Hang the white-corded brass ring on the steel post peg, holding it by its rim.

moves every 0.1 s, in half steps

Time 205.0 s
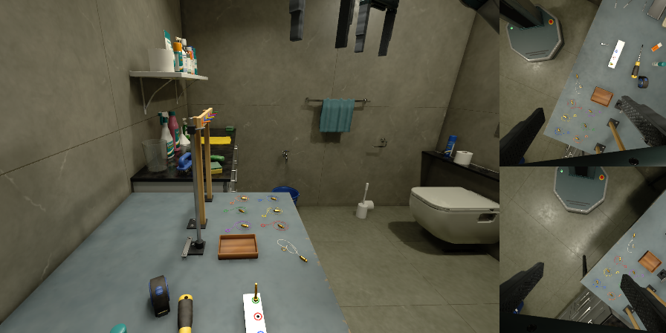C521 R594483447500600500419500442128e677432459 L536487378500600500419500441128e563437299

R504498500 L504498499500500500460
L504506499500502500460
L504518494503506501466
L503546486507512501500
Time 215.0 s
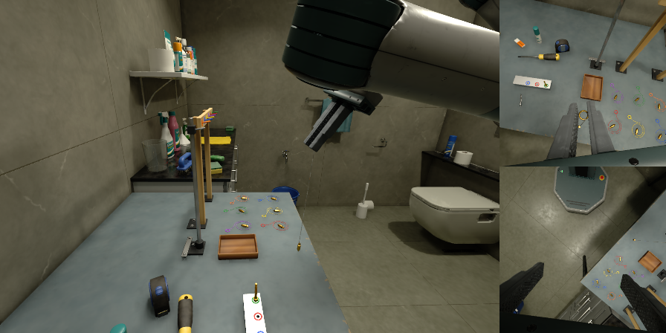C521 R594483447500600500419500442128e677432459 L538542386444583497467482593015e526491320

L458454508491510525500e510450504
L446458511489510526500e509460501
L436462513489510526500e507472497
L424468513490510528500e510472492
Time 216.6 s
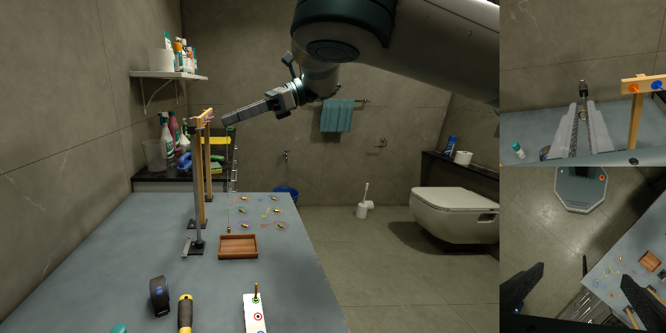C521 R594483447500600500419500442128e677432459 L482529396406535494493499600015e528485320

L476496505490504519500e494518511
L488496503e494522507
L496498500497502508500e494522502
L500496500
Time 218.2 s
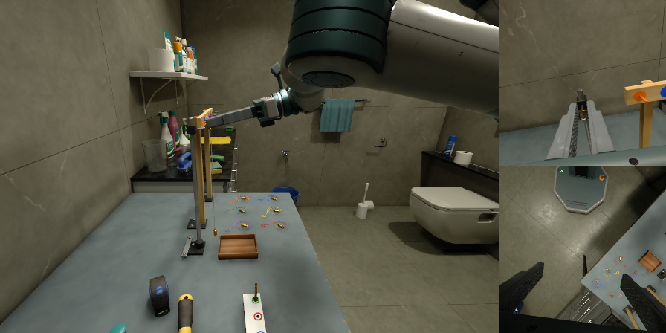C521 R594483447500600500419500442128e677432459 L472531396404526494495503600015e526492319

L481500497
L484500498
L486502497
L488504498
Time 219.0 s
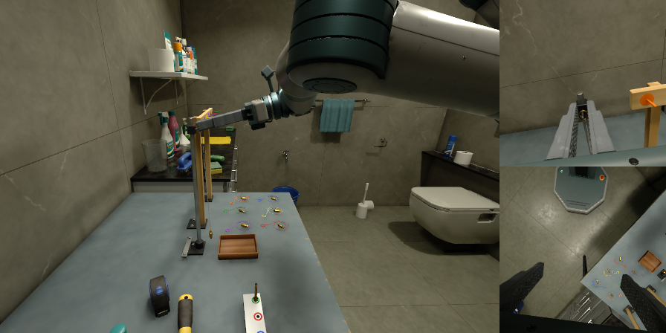C521 R594483447500600500419500442128e677432459 L467532396404526494495503600015e526494317

hold
hold
hold
L504498500500500500520
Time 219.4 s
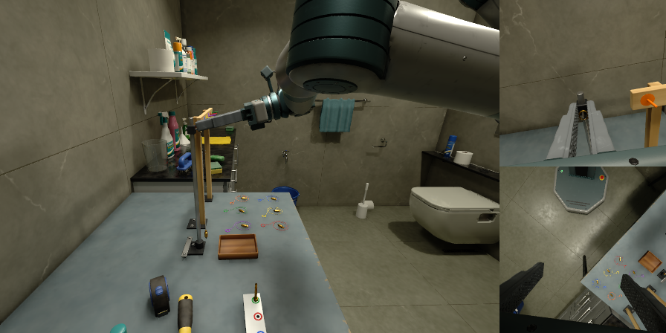C521 R594483447500600500419500442128e677432459 L467532396404526494495503600015e526494317

hold
hold
L508496499
L515494500
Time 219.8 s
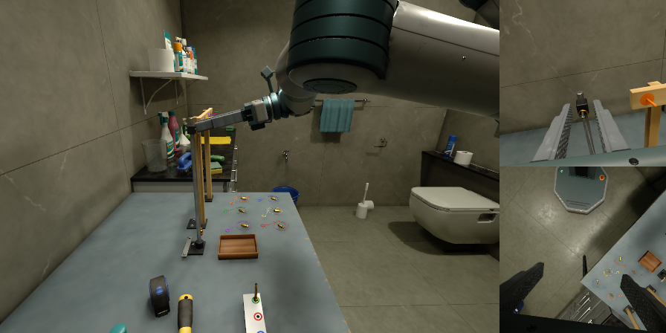C521 R594483447500600500419500442128e677432459 L467533396404526494495503600035e526494318

L530490501
L551488503
L569484505
L579484505
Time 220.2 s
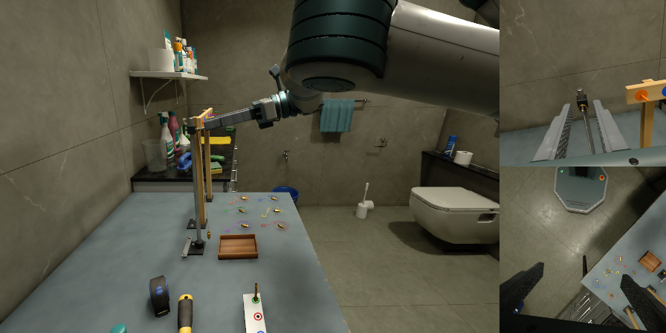C521 R594483447500600500419500442128e677432459 L474531396404526495495503600035e526493319

L579484505
L574486503
L559488502e500484526
L542490503
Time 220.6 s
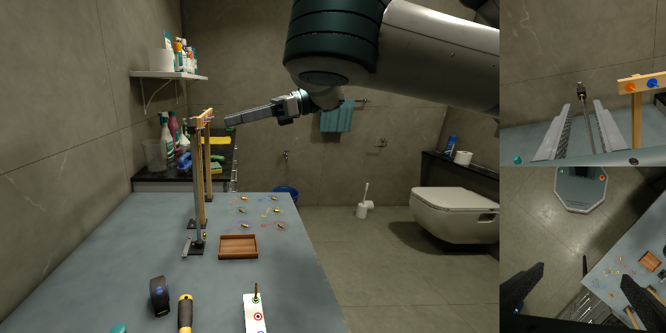C521 R594483447500600500419500442128e677432459 L486529397404526495495503600035e526491322

L526492500
hold
hold
hold
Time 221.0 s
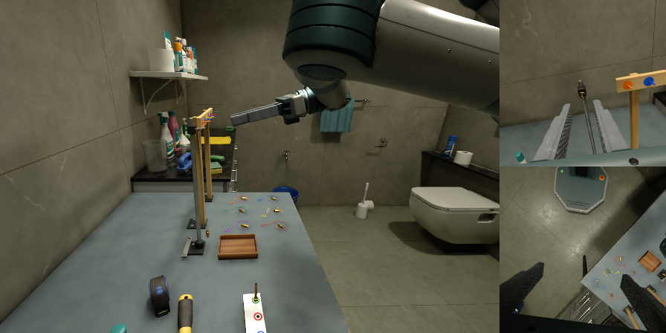C521 R594483447500600500419500442128e677433459 L489529397404526494495503600035e526490324

hold
hold
hold
hold
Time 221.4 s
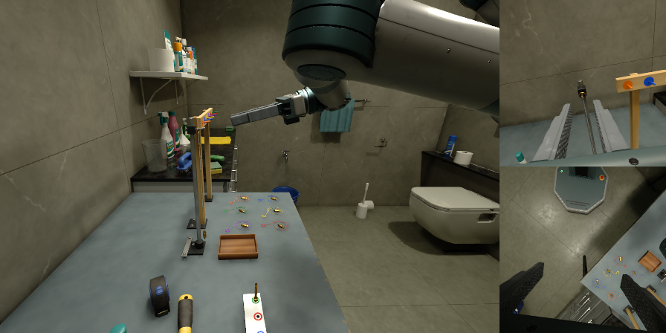C521 R594483447500600500419500442128e677433459 L489529397404526494495503600035e526490324

hold
hold
hold
hold
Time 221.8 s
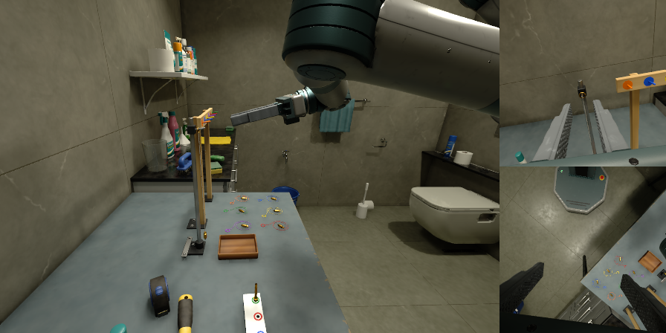C521 R594483447500600500419500442128e677433459 L489529397404526494495503600035e526490324

hold
hold
hold
hold
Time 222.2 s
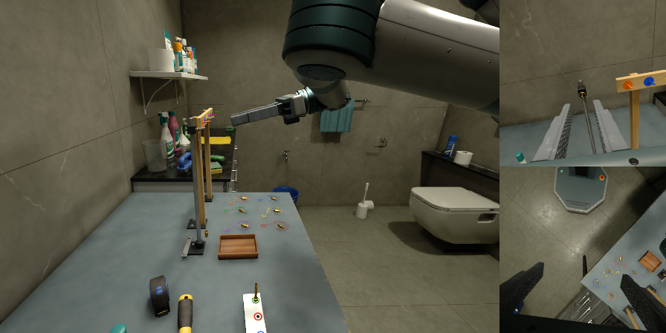C521 R594483447500600500419500442128e677433459 L489529397404526494495503600035e526490324

hold
hold
hold
hold
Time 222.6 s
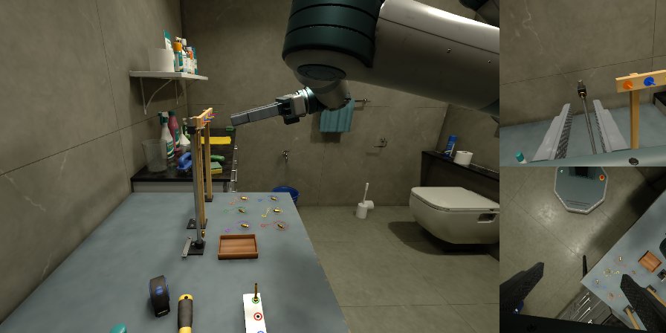C521 R594483447500600500419500442128e677433459 L489529397404526494495503600035e526490324

done
